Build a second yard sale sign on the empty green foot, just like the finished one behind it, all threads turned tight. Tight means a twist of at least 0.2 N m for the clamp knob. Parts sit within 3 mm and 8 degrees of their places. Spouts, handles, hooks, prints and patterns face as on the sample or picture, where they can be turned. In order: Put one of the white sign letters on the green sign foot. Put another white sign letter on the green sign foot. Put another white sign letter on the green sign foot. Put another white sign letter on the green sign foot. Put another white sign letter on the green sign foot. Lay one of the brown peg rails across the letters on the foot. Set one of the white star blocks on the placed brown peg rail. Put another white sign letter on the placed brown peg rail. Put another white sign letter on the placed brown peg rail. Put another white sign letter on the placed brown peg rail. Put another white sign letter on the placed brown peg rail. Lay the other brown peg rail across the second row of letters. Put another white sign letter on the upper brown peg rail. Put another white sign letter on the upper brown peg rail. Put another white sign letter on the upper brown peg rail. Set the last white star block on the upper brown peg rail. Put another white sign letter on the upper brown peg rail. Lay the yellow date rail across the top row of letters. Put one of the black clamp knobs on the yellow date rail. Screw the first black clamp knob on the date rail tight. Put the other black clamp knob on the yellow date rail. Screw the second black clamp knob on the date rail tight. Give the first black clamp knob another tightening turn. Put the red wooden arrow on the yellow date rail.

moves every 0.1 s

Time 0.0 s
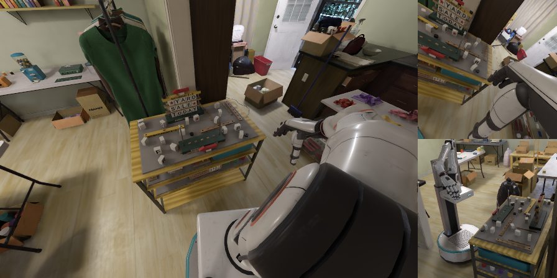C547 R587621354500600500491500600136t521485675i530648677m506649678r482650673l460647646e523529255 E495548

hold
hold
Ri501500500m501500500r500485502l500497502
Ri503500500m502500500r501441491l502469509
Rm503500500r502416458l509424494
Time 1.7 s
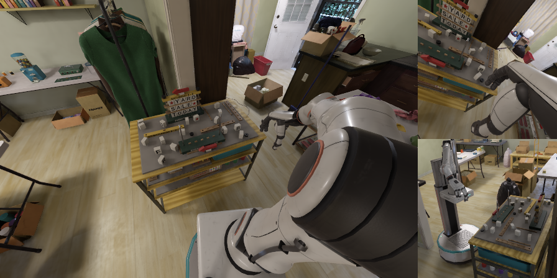C547 R575627376496600498484502599100t522505677i533628678m509626678r486557594l470555585e534528264 E495548

R476512545502497502500t500512500i500487500m500490500
R475513545502497502500t500509500i500495500m500495500
R475513545501496503500t500503500i500496500m500497500
R476514545501496503500t500499500r500500499l500500499
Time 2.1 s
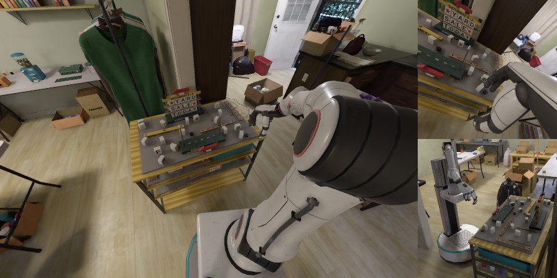C547 R565633395493600496478502598083t522514677i533619678m509619678r486557594l470555585e541529278 E495548

R476516544502497503500t500506500i500495500m500495500r500500498l500500498
R476516543502497503500t500501500i500499500m500499500r500500499l500500499
R477517543502497502500t500507500i500497500m500497500r500500499l501500499
R477518542501497502500t500498500i500501500m500502500r500500501l501500501
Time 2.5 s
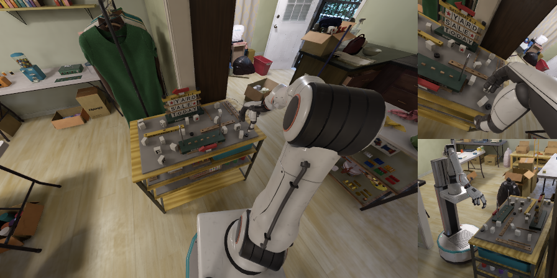C547 R554640414490599496473502596076t522518677i533616678m508616678r486557593l470555584e546533296 E495548

R477519542501497503500
R477521541502497503500
R477523540502497503500
R478525540501497502500
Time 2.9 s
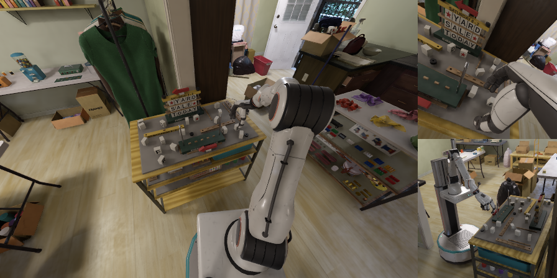C547 R544650432487599494468502595080t522516677i533617678m509617678r486557594l470555585e547542314 E495548

R479526539501497502500
R479529535502497502500
R481532530502498502500
R485529520
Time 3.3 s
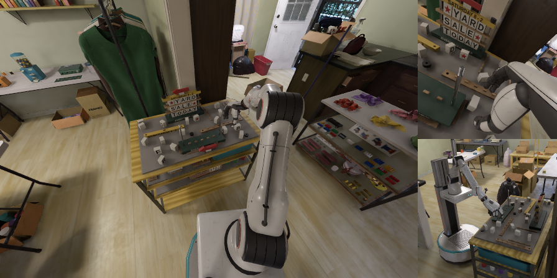C547 R536662445485599492464502593080t522516677i533617678m509617678r486557594l470555585e547555329 E495548

R491524511502500501500
R496513504
R499505500
hold
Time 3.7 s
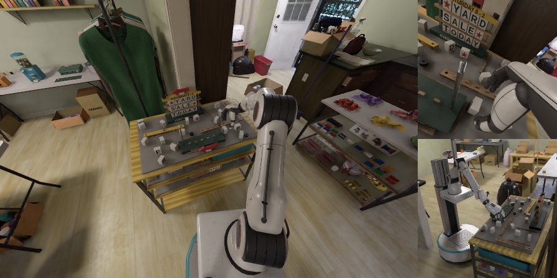C547 R533669449484599494464500593080t522516677i533617678m509617678r486557594l470555585e547559333 E495548

hold
R500499499500500500500
hold
R499500499t500504500i500497500m500497500
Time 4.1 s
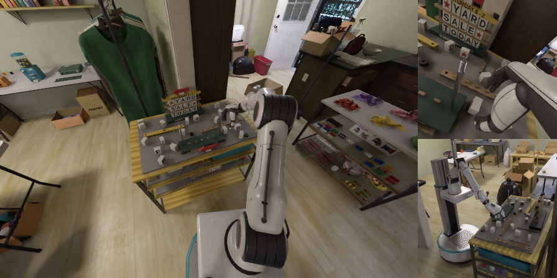C547 R533669449484599494464500593080t522516677i533617678m509617678r486557594l470555585e547559333 E495548

R498506499t500509500i500491500m500491500
R496514499500499500500t500512500i500488500m500488500
R494523498t500511500i500488500m500488500
R494527497t500510500i500488500m500488500
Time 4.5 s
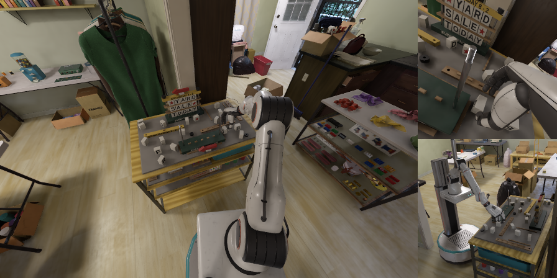C547 R532675449484598493463500593057t522527677i533605678m508606678r486557594l470555585e546562336 E495548

R496523497t500509500i500488500m500488500
R498516498t500509500i500495500m500495500
R499507499t500504500i500495500m500495500
Rt500503499i500497499m500497499
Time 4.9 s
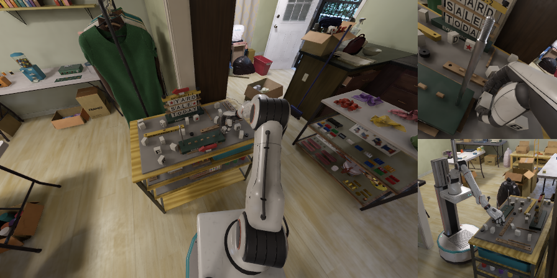C547 R530683448484599493463500593040t522535677i534596678m508596678r486557594l470555585e546565338 E495548

Rt501513497i499491498m500492497r500500497l500501497
Rt502524493i499488496m500488495r500500496l501500496
Rt502527493i498487497m500488496r500500496l501501496
Rt502527493i498486497m500487496r500500496l501501496
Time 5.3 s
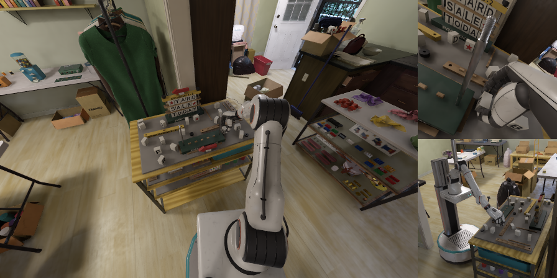C547 R530683448484599493463500593037t522536676i534594678m509594677r486557590l470556581e546565338 E495548

R501498498r500500496l501501496
Rr500501496
Rr500501496l500501497
R500499499t502525493i499487496m499488496r500501496l500501497
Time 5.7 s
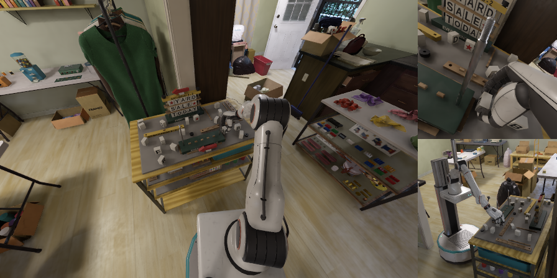C547 R530683448484599494463500593036t522536676i533593678m509594678r486558585l470557577e546564338 E495548

Rt502524494i499488497m499489496r500501496l500501497
R500498499t502522494r500501496l500501497
R500492499500499500500i498489497m500490496r499501497
R500483499r499502498l500501498
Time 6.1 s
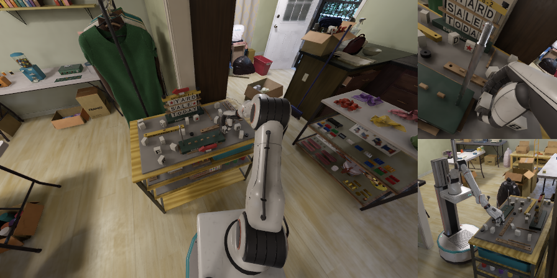C547 R530681448484599493462500593037t522536676i534593678m509594678r486559580l469559573e546564337 E495548

R500469500500498501500
R499457500500496501500
R498448501501493501500
R497445501501490501500
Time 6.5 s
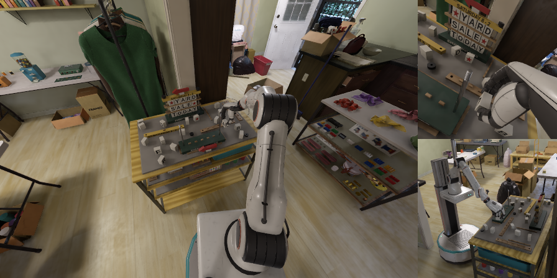C547 R530665448484598494457499590037t522536676i533593678m509594678r486560580l469559572e546558333 E495548

R496444500500487502500
R494445499500484502500
R492446498500482502500
R490449497500481503500
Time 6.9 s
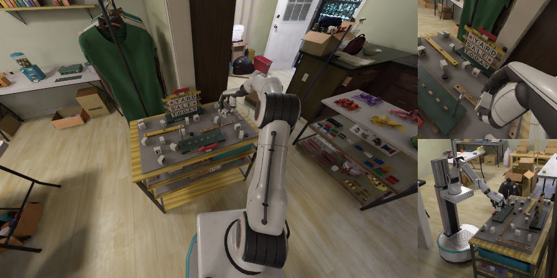C547 R527639447484598491435497576037t522536676i533593678m509594678r486560580l469559572e547557331 E495548

R488454495500481503500
R487461493500481502500
R484467491499481502500
R480475489498481502500
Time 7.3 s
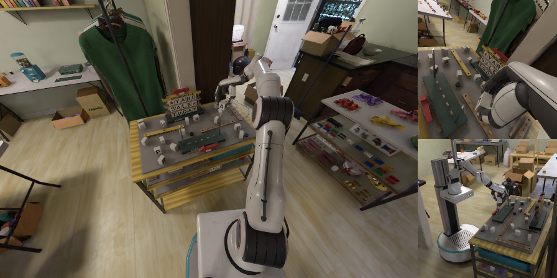C547 R521623444485598487416495555037t522536676i533593678m509594678r486560580l469559572e547562336 E495548

R476484487498480502500
R474493485498480501500
R471504483498481500500
R468513481498481500500
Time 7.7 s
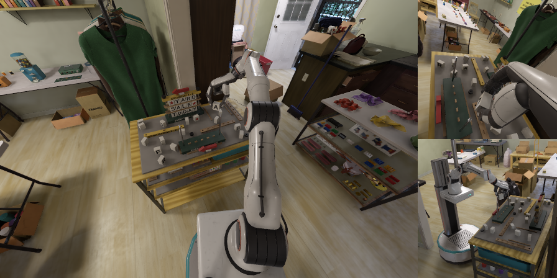C547 R510622438490598482404495528037t522536676i533593678m509594678r486560580l469559572e543570342 E495548

R468522480499481499500
R469530480499481499500
R471536480499481499500
R475541481499481498500
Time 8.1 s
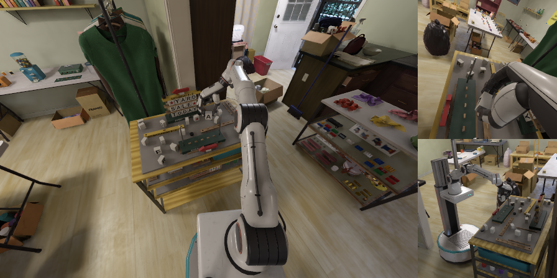C547 R497635430498598480400498500037t522536676i533593678m509594678r486560580l469559572e536574344 E495548

R483545483499481498500
R492549486500481499500
R501549490500482500500
R507547492500484500500
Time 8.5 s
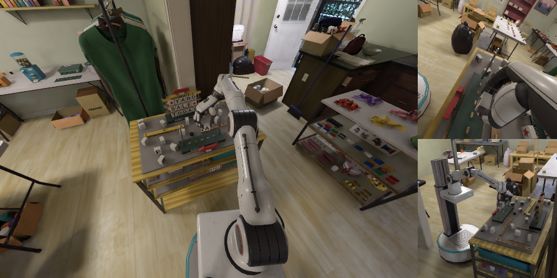C547 R495656425505598481404500472037t522536676i533593678m509594678r486560580l469559572e531583348 E495548

R509542494500488500500
R508529497500494500500
R505516498500497500500
hold
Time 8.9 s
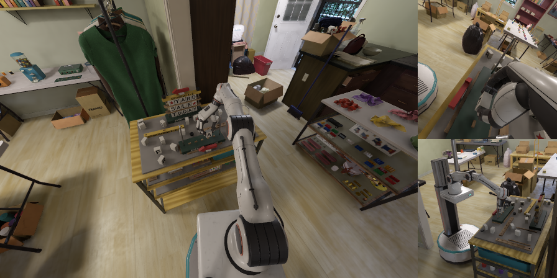C547 R498668424507598481407500463037t522536676i533593678m509594678r486560580l469559572e530591351 E495548

hold
hold
R500500499501501500500
R500503500502501501500
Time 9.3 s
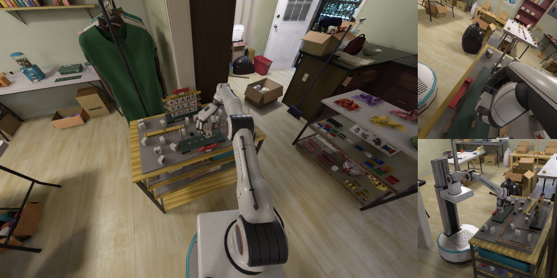C547 R498668424507598482407500464037t522536676i533593678m509594678r486560580l469559572e530591351 E495548

R500507499
R500511499501500500500
R500510499
R501508499
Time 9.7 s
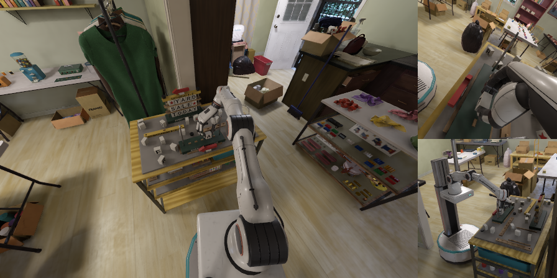C547 R498673424507598483407500464037t522536676i533593678m509594678r486560580l469559572e530591351 E495548

R501507499
R501507499
hold
R500500499
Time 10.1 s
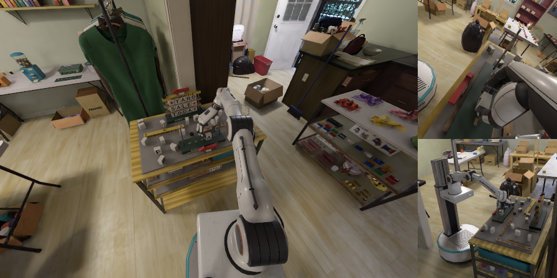C547 R498676424507598483407500464037t522536676i533593678m509594678r486560580l469559572e530592351 E495548

hold
hold
Rt502517496i499491498m499492498r500501499
R501498499t501506499i500497499m500497499r500501500
Rt500499500i500501500m500501500r500499500
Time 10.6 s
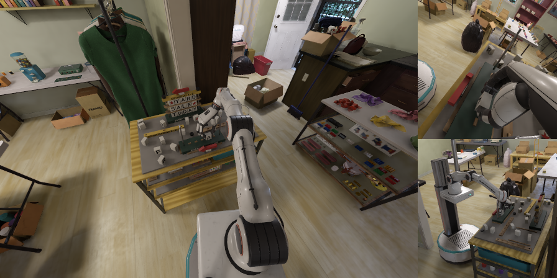C547 R498675424507598483407500464037t522535676i533594678m509594678r486560580l469559572e530592351 E495548

R501497499t500499500i500501500m500501500r500499500
Rt500499500i500502500m500502500
Rt500498500i500502500m500502500
Rt500495500i500507500m500507500r500500502l500499502
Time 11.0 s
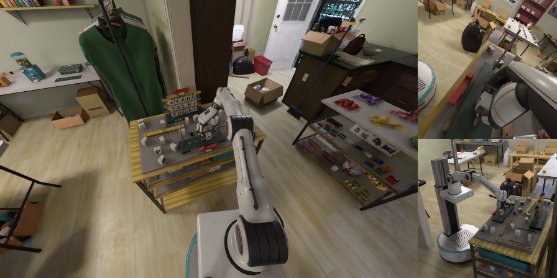C547 R498675425507598483407500464041t522533677i534596678m509596678r486559580l469559572e530592351 E495548

Rt500494500i500507500m500507500r500499505
Rt499497500l501497507
Rt499500500r500498509l501498505
R500494500l502497505
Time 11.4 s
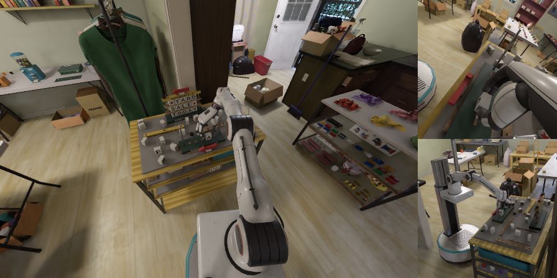C547 R498675425507598483407500464053t521528677i534603678m509603678r486558586l469556578e530592351 E495548

R499484501501501499500t500501500r500499506l501498504
R496474506504503497500l501499504
R492466514507506494500r500500503
R491466520509509492500l500501502
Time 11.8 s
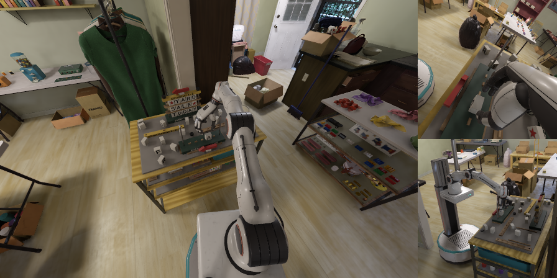C547 R496665428511599488405506469053t521529677i534603678m509604678r486557592l470555583e529587350 E495548

R492470523510511491500l500501502
R497478523510513491500
R502482522509514491500
R508485521508514492500
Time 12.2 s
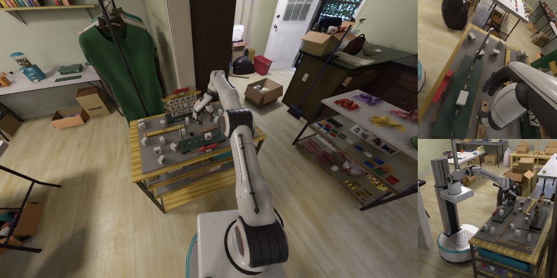C547 R495656438521598497403521487053t521529677i534603678m509604678r486557593l470555584e526581347 E495548

R514488518506515493500
R522491515504517494500
R529492511503518496500
R534495507502518498500
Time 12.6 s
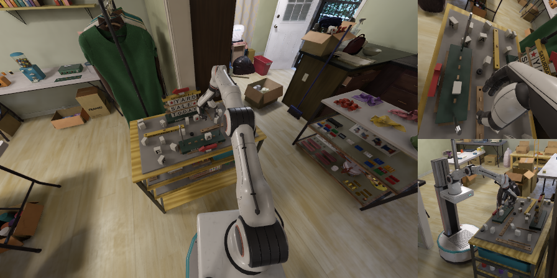C547 R504650446531595496406531515053t521529677i534603678m509604678r486557593l470556584e528578346 E495548

R538497503501518500500
R538498500500517501500
R540498497500518502500
R540500494500518503500
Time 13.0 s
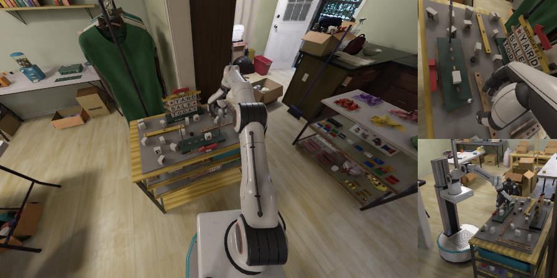C547 R520650446527595487414530541053t521529677i534603678m509604678r486557593l470556584e535571343 E495548

R539500492500517503500
R539501490500517503500
R537501488500517504500
R537501486500518504500
